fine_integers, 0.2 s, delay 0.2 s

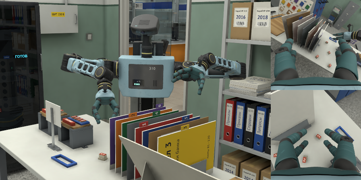R 661 -134 168, 66 14 -73, 21 -98 -1, 44, tips 19 -30 131, 19 30 131, -19 31 132, -19 -30 131. L 495 212 297, 80 -46 -38, -34 -88 33, 112, tips 19 66 131, 19 -66 131, -19 -66 131, -19 66 131. Base. Camera 2048 110 596, -97 -8 -21, -9 100 1
66129,-13448,16793,-28363,-2941,-11115,4411,1858,-3022,13110,1857,3008,13125,-1857,3052,13166,-1857,-3041,13107,49476,21177,29705,22660,-1711,13805,11170,1857,6612,13103,1857,-6615,13101,-1857,-6615,13101,-1857,6615,13100,0,0,0

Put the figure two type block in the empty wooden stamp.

69865,-14759,12142,-29918,3940,-11710,4373,1858,-3026,13107,1857,3014,13119,-1857,3018,13162,-1857,-3070,13110,49481,21202,29698,22657,-1721,13806,11170,1857,6612,13103,1857,-6616,13100,-1857,-6616,13100,-1857,6616,13100,0,4,6
